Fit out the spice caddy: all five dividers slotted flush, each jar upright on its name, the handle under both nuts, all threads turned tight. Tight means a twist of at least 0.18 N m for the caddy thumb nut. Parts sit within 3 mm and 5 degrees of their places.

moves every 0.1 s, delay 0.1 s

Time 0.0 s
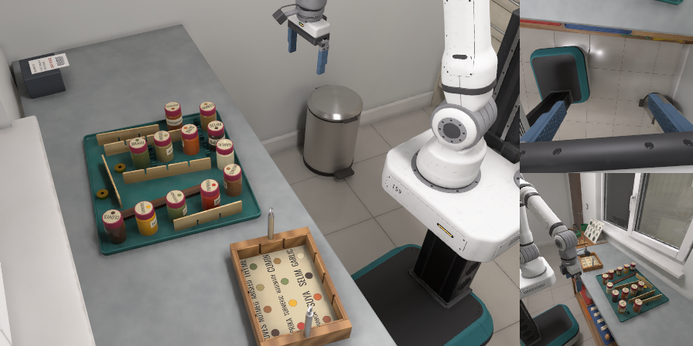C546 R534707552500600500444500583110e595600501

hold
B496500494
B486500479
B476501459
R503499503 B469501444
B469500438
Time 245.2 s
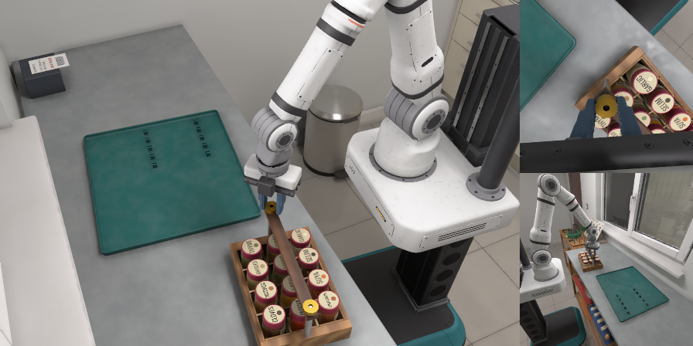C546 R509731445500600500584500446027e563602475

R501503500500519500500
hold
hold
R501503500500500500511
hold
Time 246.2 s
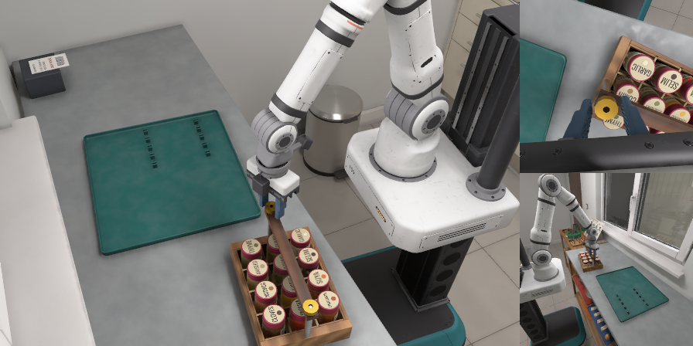C546 R509732445500600500572500430038e562603475

R500500500500459500500
R500500500500450500500
R500500500500446500500
R500499500500444499500
R500499500500444499500
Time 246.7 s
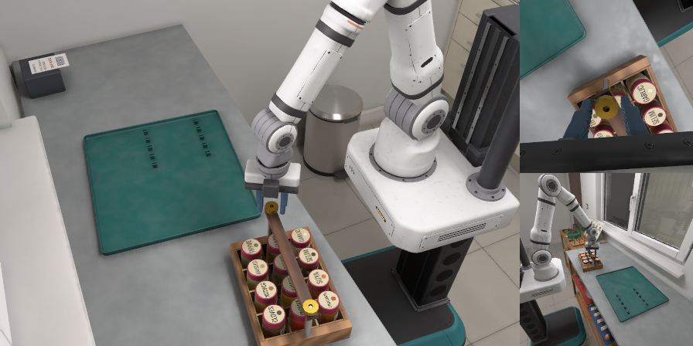C546 R509732445500600500600500508038e562602475

R500500500500444500500
R500500500500444500500
R500500500500444500500
R500500500500445500500
R500500500500445500500
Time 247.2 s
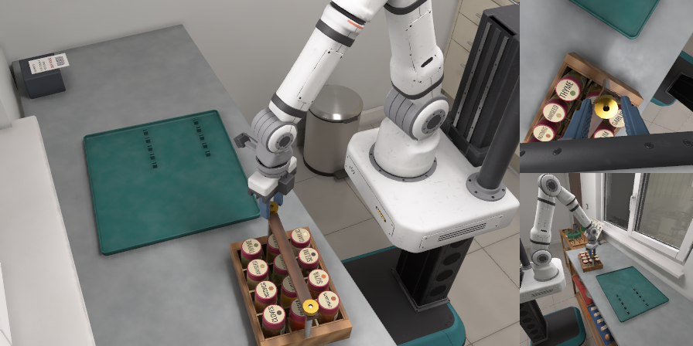C546 R509731445500600500552500585038e562602475

R500500500500444499500
R500500500500444499500
R500500500500444500500
R500499500500444500500
R500499500500444500500
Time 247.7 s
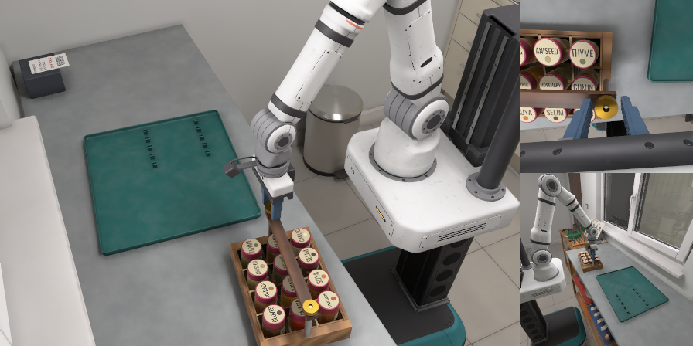C546 R509731445500600500443500583038e562602475

R500500500500445500500
R500500501500445500500
R500500500500444500500
R500500500500444500500
R500500500500444500500
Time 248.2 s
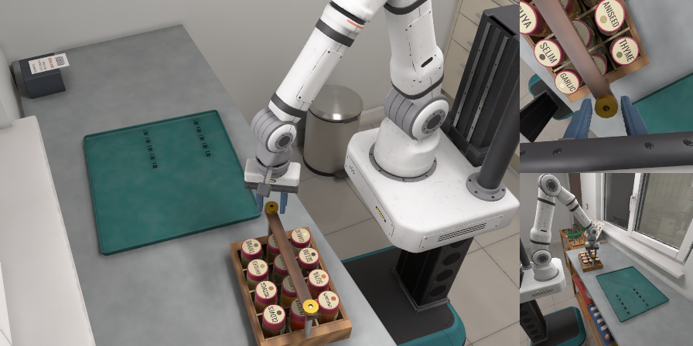C546 R509731445500600500400500503038e562602475

R500499500500444500500
R500499500500444500500
R500500500500445500500
R500500500500446500500
R501500500500454500500
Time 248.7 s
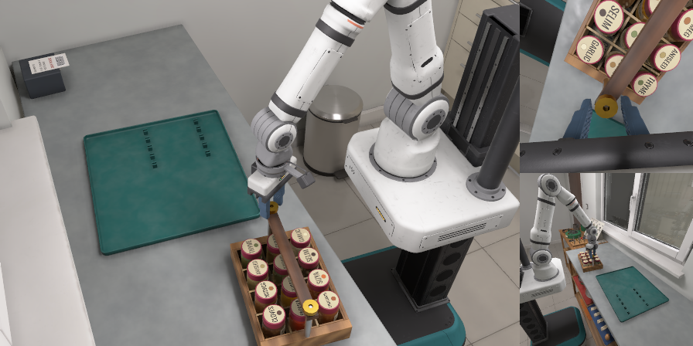C546 R509731445500600500456500410038e562602475

R501500500500465500500
R500500500500481500500
hold
R500499501500499500500
R500499500500500500480
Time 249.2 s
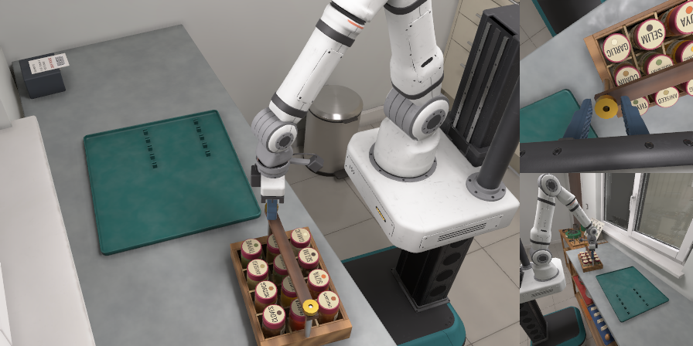C546 R509731445500600500497500400038e562602475

R500500500
hold
hold
hold
hold
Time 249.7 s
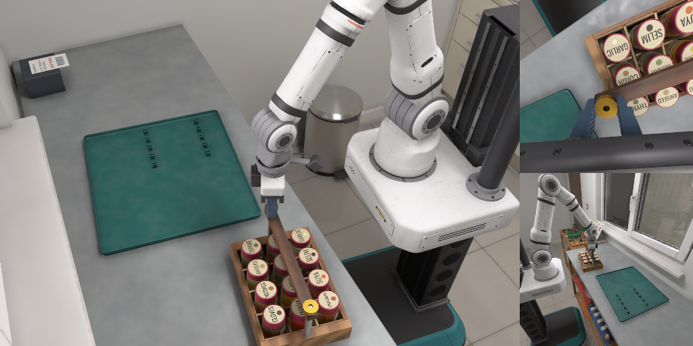C546 R509731445500600500497500400027e562602475

R500500500500502500500
R500500500500513500500
R500500500500528500500
R500500500500542500500
R500500500500551500500
R500500500500554500500
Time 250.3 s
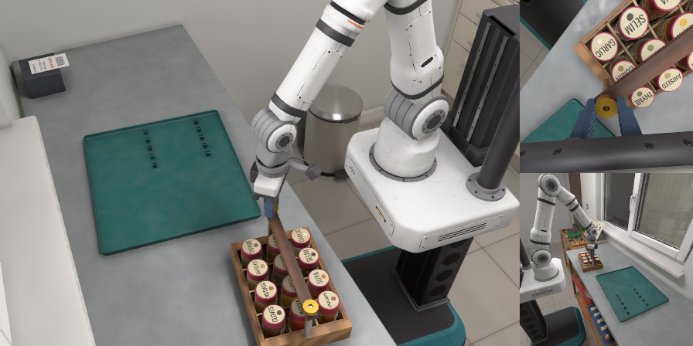C546 R509731445500600500460500408027e562602475

R500500500500555500500
R500500501500556500500
R500500501500556500500
R500500501500556500500
R500500501500556500500
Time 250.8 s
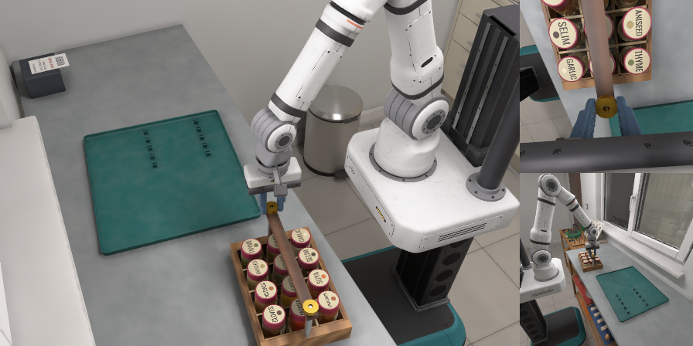C546 R509731445500600500400500498027e562602475

R500500501500556500500
R500500501500556500500
R500500501500556500500
R500500501500555500500
R500500501501555500500
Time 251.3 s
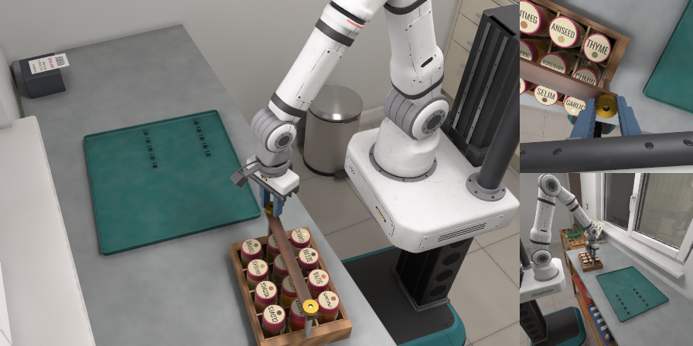C546 R509731445500600499448501585027e562602475

R500500500501556500500
R500500500500556500500
R500500500500556500500
R500500500500556500500
R500500500500556500500
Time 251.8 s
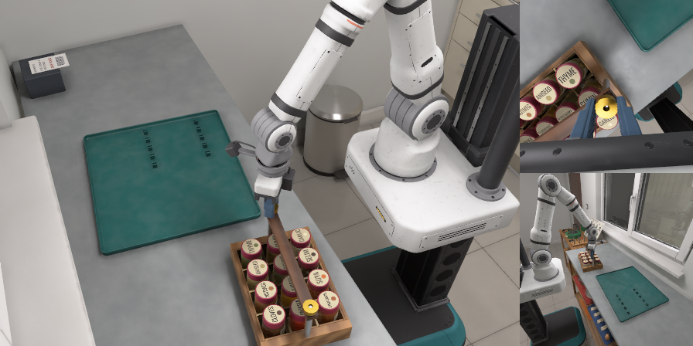C546 R509731445500600499538500592027e562602475

R500500500500556500500
R500500500500556500500
R500500500500555500500
R500500500500555500500
R500500500500556500500
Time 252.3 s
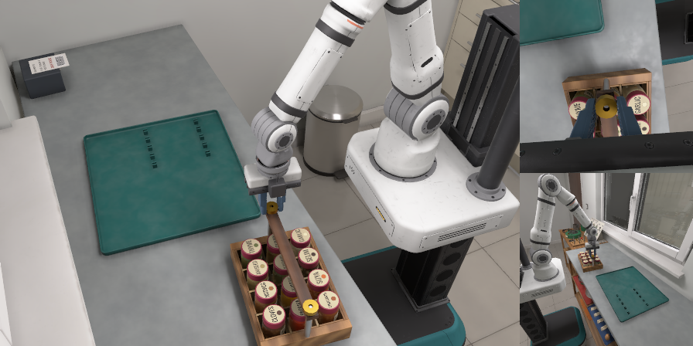C546 R509731445500600499600500503027e562602475

R500500500500555500500
R500500500500546500500
R500500500500535500500
R500500500500520500500
hold
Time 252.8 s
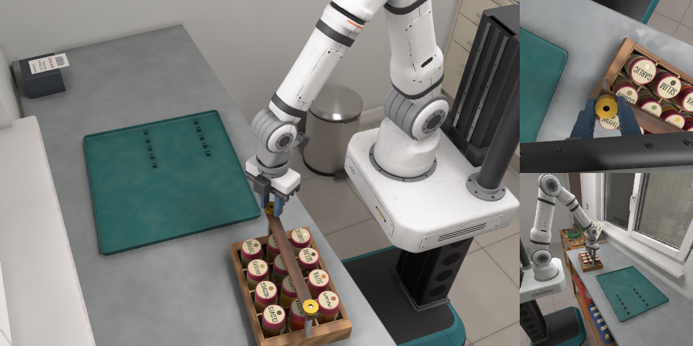C546 R509731445500600500573500431027e562602475

hold
hold
R500500500500500500511
hold
hold
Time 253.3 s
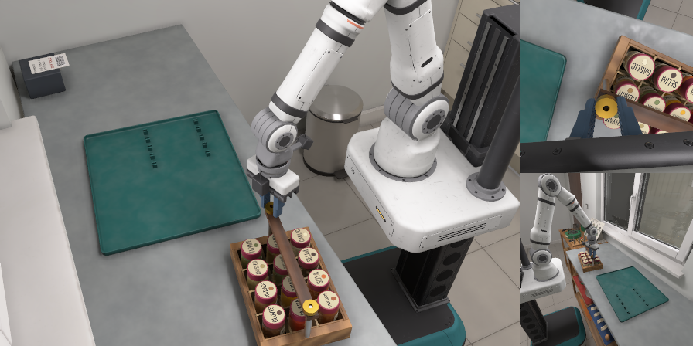C546 R509732445500600500568500427037e562602475

hold
R500500500500493500500
R500500500500480500500
R500500500500466500500
R500500500500454500500
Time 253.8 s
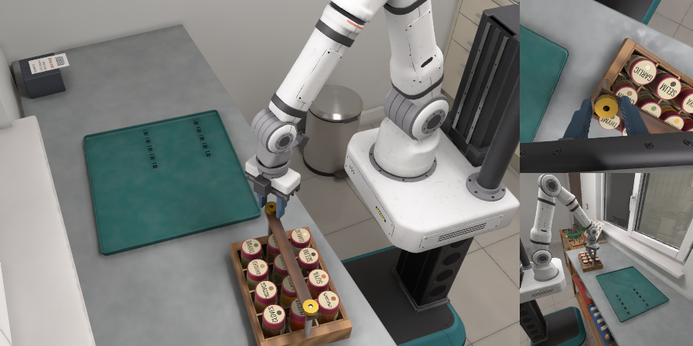C546 R509732445500600500586500449038e562602475

R500500500500447500500
R500500500500444499500
R501499501500444499500
R500499501500444500500
R500500500500444500500
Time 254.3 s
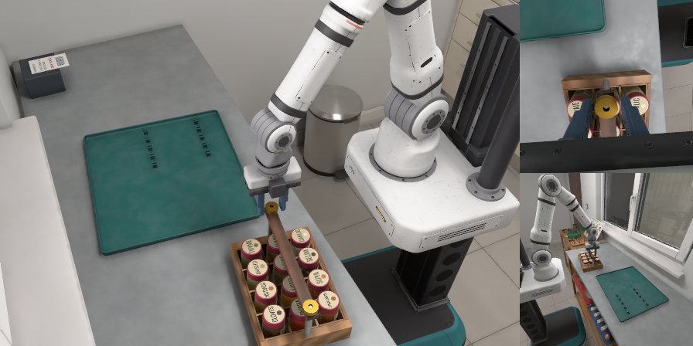C546 R509731445500600500588500547038e562602475

R500500499500444500500
R500500500500445500500
R500500500500445500500
R500500500500444500500
R500500500500444500500
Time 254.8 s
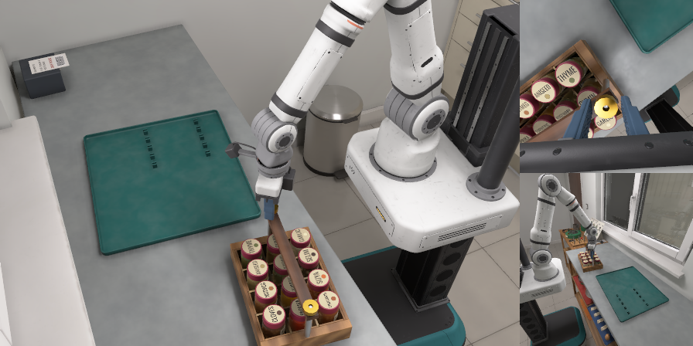C546 R509732445500600500514500599038e562602475

R500500500500444500500
R500499500500444499500
R500499500500445499500
R500500500500445500500
R501500501500444500500
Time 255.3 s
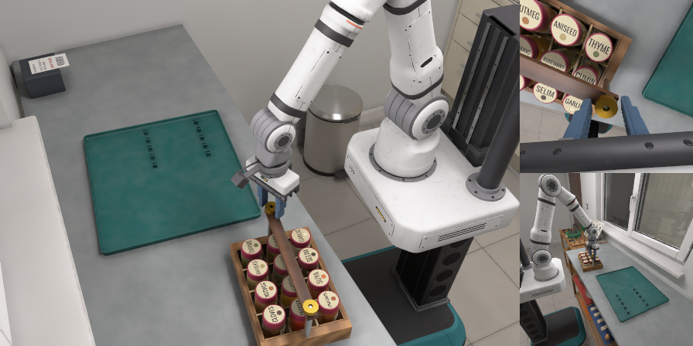C546 R509732445500600500416501554038e562603475

R500500500500444500500
R500500500500444500500
R500500500500444500500
R500500500500444500500
R500500500499445500500
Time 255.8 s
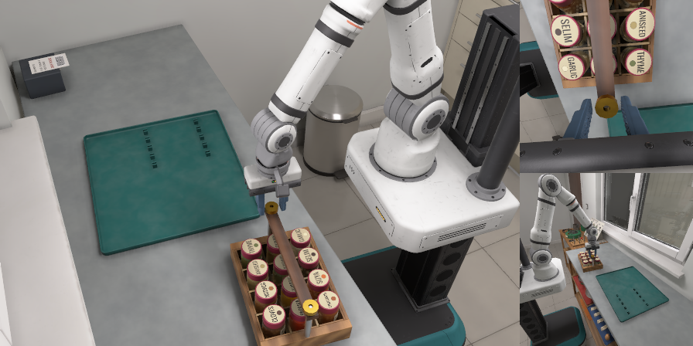C546 R509732445500600500412500453038e562603475

R500500500499445500500
R500499500500444500500
R500499500500449500500
R500500500500459500500
R500500500500473500500
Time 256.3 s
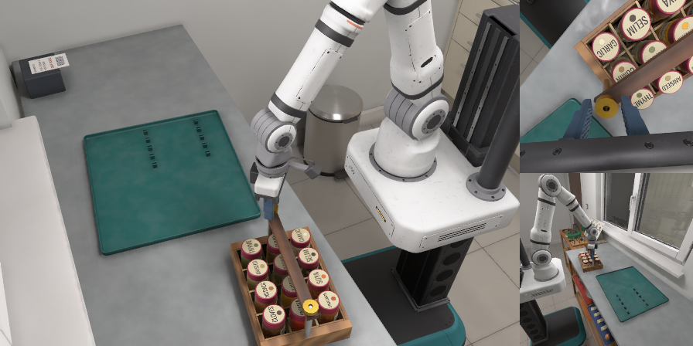C546 R509732445501600500486500401038e562603475

R500500500500488500500
hold
hold
R500500500500500500480
hold
hold
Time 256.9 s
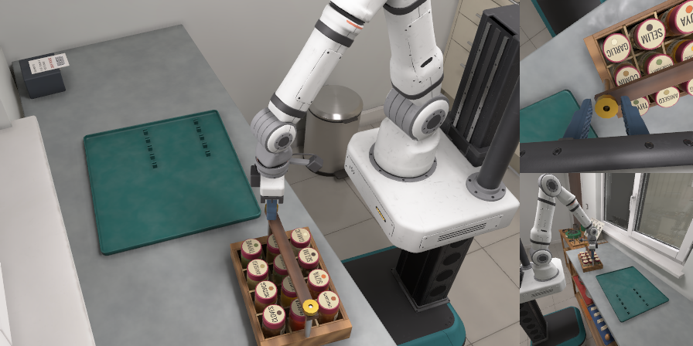C546 R509732445501600500497500400034e562603475

hold
hold
hold
R500500500500507500500
R500500500500520500500
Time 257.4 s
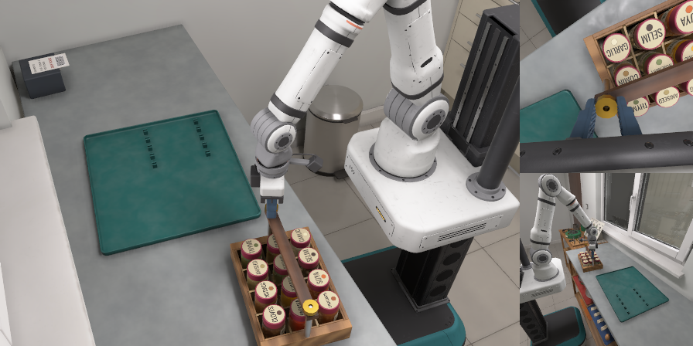C546 R509732445501600500493500400027e562603475

R500500500500534500500
R500500500500547500500
R500500500500554500500
R500500500500555500500
R500500500500555500500
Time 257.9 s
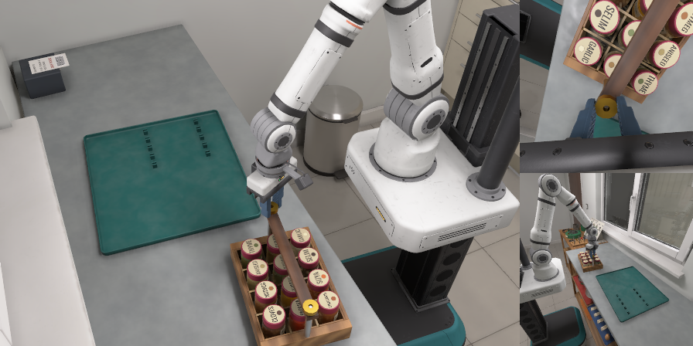C546 R509732445501600499427500432027e562603475

R500500500500556500500
R500500500501556500500
R500500500501556500500
R500500500500556500500
R500500500500556500500
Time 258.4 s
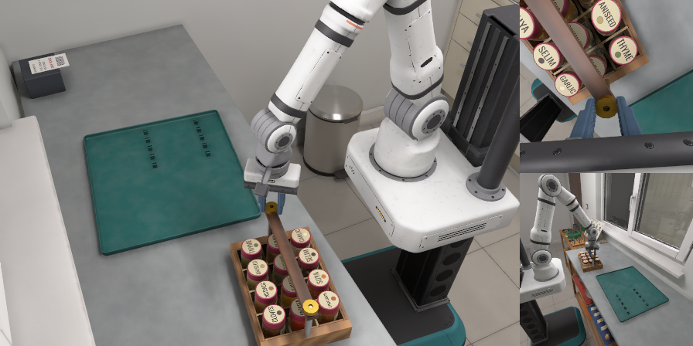C546 R509732445500600499408501539027e562603475

R500500500500556500500
R500500500500556500500
R500500500501555500500
R500500500500555500500
R500500500500556500500
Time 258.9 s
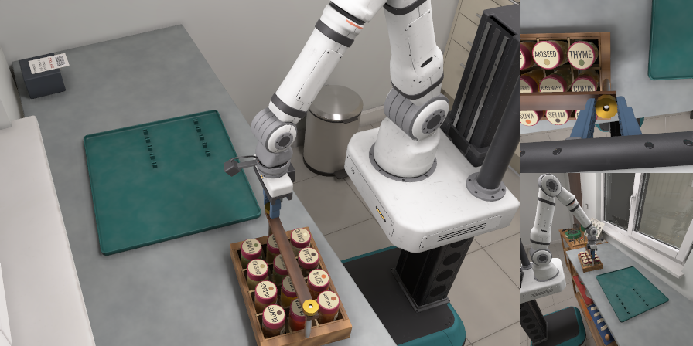C546 R509732445500600499477501597027e562603475

R500500500500556500500
R500500500500556500500
R500500500500556500500
R500500500500556500500
R500500500500556500500
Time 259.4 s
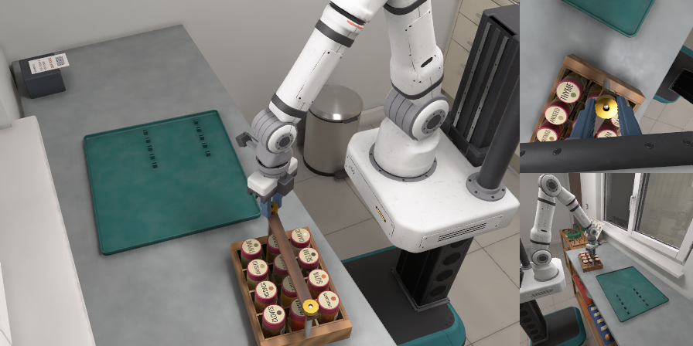C546 R509732445500600499573500569027e562603475

R500500501500556500500
R500500501500556500500
R500500501500556500500
R500500501500556500500
R500500501500550500500
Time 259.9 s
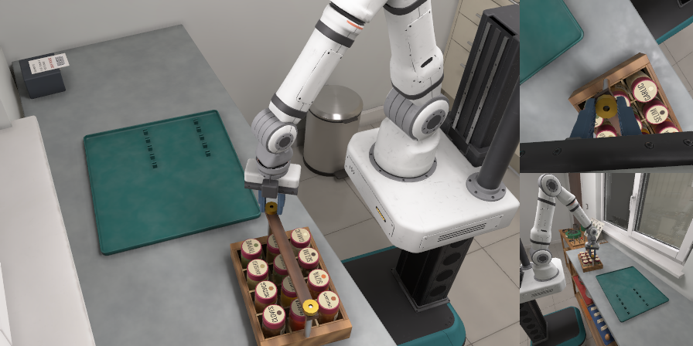C546 R509732445500600500592500462027e562603475

R500500500500541500500
R500500500500527500500
R500500500500512500500
hold
hold
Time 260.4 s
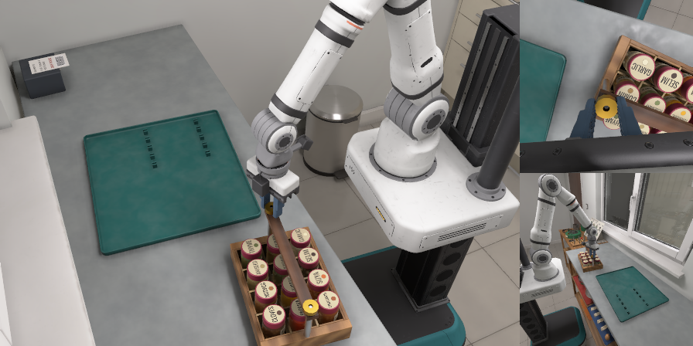C546 R509732445500600500568500427027e562603475

R500500500500500500511
R500500501
hold
hold
R501499500500498500500
R501499500500485500500
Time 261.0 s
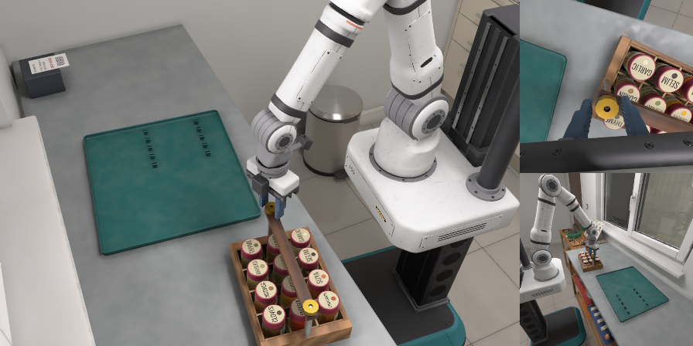C546 R509732445500600500568500427038e562603475

R500500500500470500500
R500500500500457500500
R500500500500449500500
R500500500500445499500
R500500500500444499500
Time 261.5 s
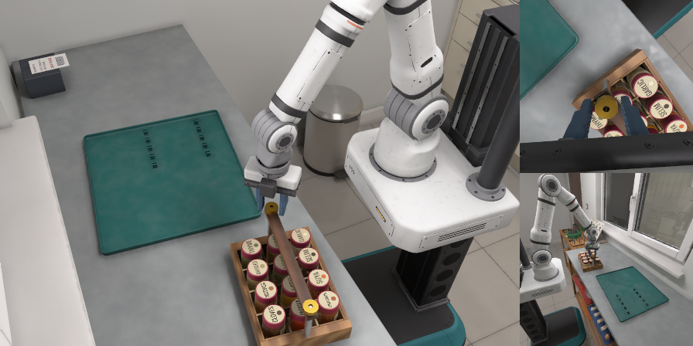C546 R509732445500600500599500489038e562603475

R500500500500445500500
R500500500500445500500
R500499500500444500500
R500500500500444500500
R500500500500444500500
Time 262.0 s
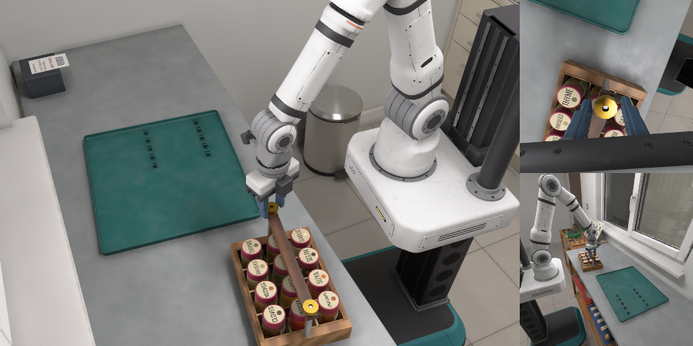C546 R509732445500600500568500574038e562603475

R500500500500444500500
R500500500500444499500
R500500500500445499500
R500499500500445500500
R500499500500444500500
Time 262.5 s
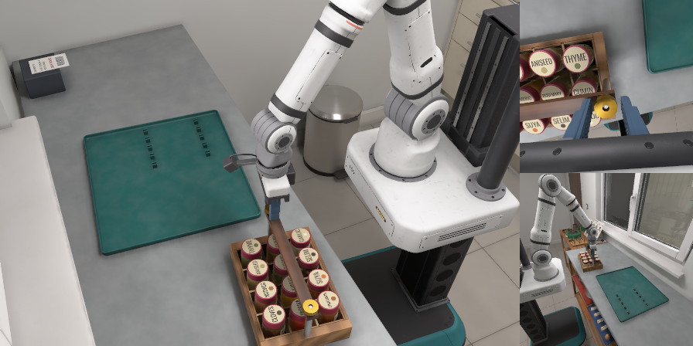C546 R509732445501600500461500592038e562603475

R500500500500444500500
R500500500500444500500
R500500500500444500500
R500500500500444500500
R500500500500445500500
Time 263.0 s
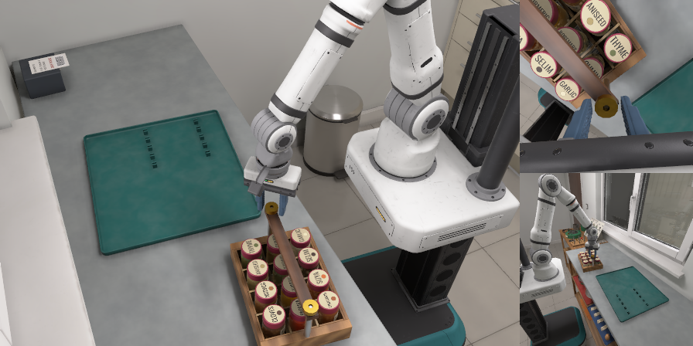C546 R509732445500600500401500511038e562603475

R500500500500446500500
R500500500500453500500
R500500500500463500500
R500499500500478500500
hold
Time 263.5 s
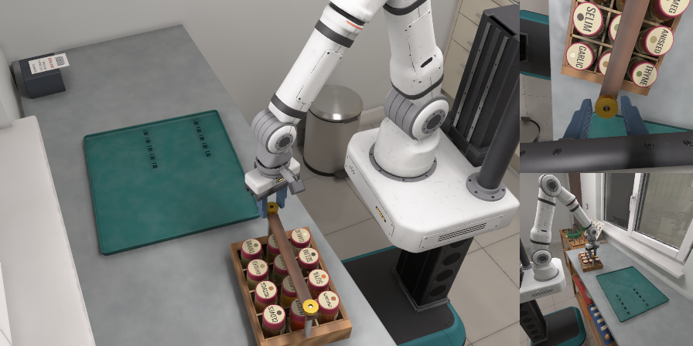C546 R509732445500600500425500434038e562603475

hold
R500500500500501500480
hold
hold
hold
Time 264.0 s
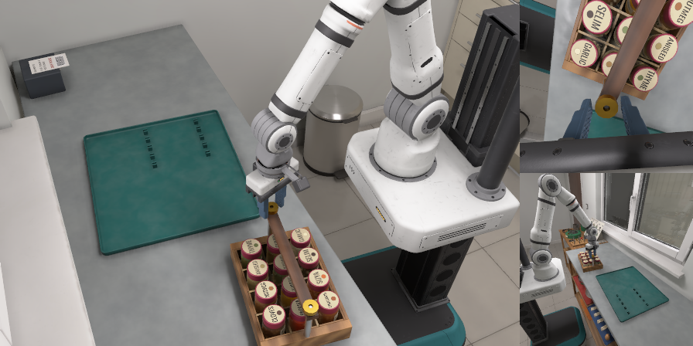C546 R509732445500600500427500432030e562603475

hold
hold
R501500501500502500500
R501500501500514500500
R501500501500529500500
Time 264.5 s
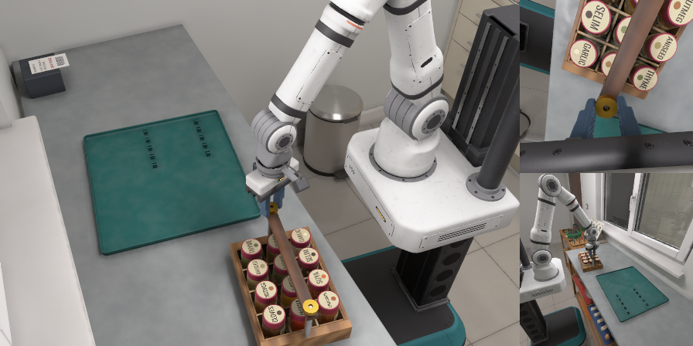C546 R509732445500600500421500438027e562603475

R500500501500543500500
R500500501500552500500
R500500501500556500500
R500500501500556500500
R500500501500556500500
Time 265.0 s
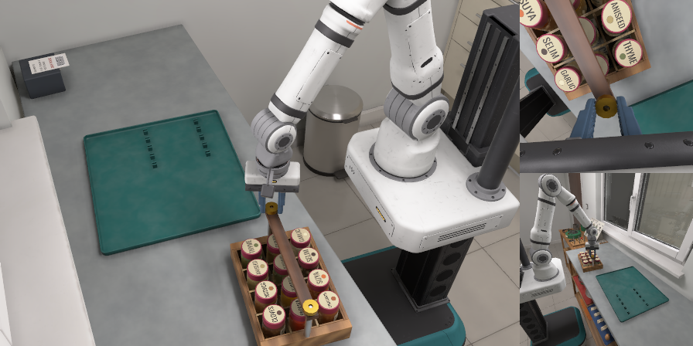C546 R509732445500600500403500526027e562603475

R500500501500557500500
R500500501500557500500
R500500501500556500500
R500500501500556500500
R500500501500557500500
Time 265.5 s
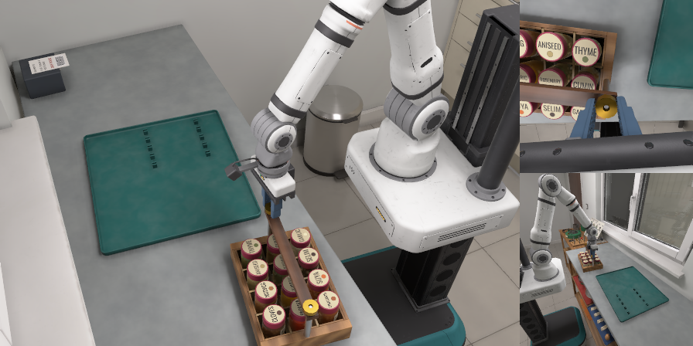C546 R509732445500600499464501593027e562603475

R500500501500557500500
R500500501500556500500
R500500501500556500500
R500500501500557500500
R500500501500557500500
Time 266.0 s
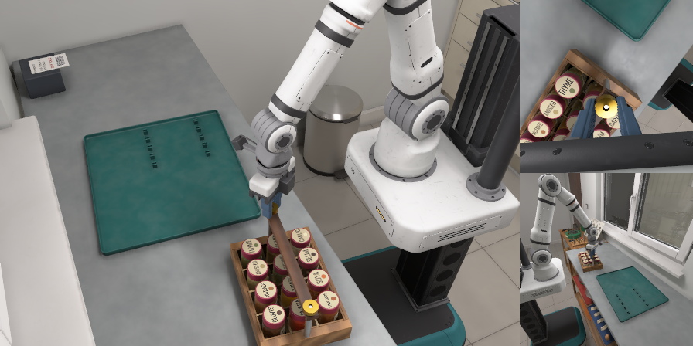C546 R509732445500600499570500571027e562603475

R500500501501556500500
R500500501500556500500
R500500501500556500500
R500500501500556500500
R500500501500555500500
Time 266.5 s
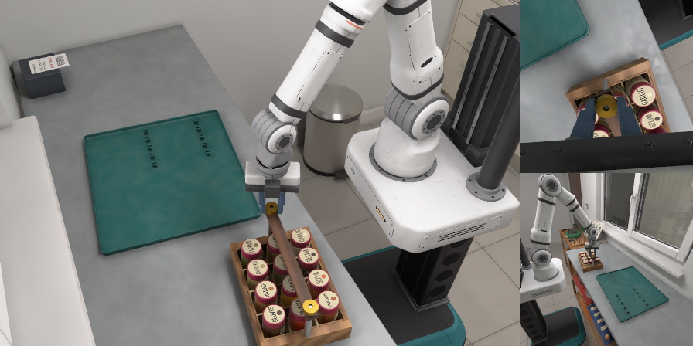C546 R509732445500600499597500475027e562603475

R501500501500548500500
R501500501500537500500
R501500501500521499500
hold
hold
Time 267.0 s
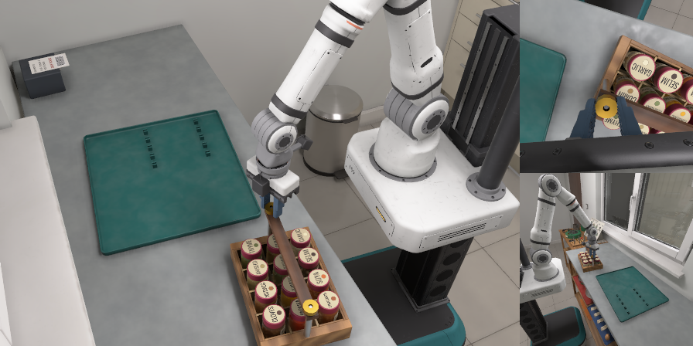C546 R509732445500600500569500427027e562603475

R501500501500500500511
hold
hold
R500500500
R500500500500497499500
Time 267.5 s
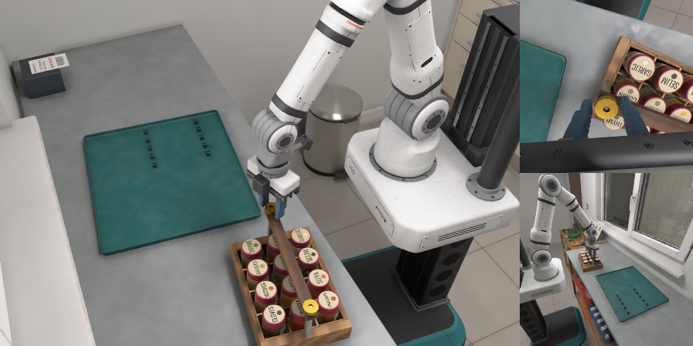C546 R509732445500600500568500427038e562603475

R500500500500485499500
R500500500500471500500
R500500500500457501500
R500500500500448500500
R500500500500445500500
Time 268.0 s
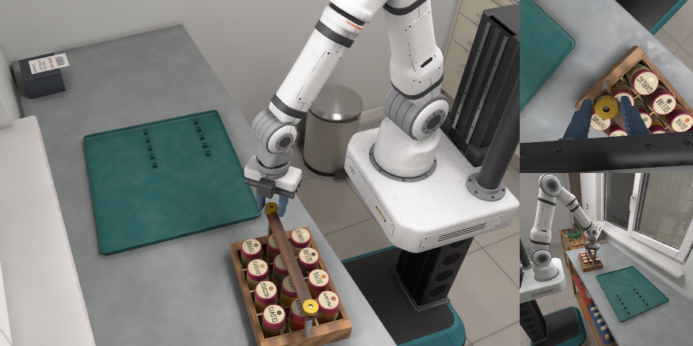C546 R509732445500600500595500469038e562603475

R500500500500445500500
R500499500500445500500
R500499500500444500500
R500500500500444500500
R500500500500444499500
